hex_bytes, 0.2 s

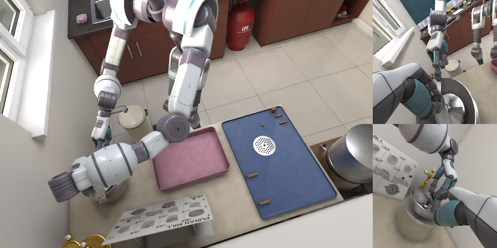R -507 952 435, -12 91 -41, -26 -42 -87, 0, tips 45 96 117, 40 136 150, 8 50 80. L -514 912 290, 0 100 -1, 42 -1 -91, 17, tips 23 -39 153, 30 -77 154, 5 -75 154. Base. Camera 1113, -8 86 50, 100 9 0

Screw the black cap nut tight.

800800800800800800FFF8008008007F28048068008008007FA8077FB7F37F1962FC1800800800800800800800800800800800800
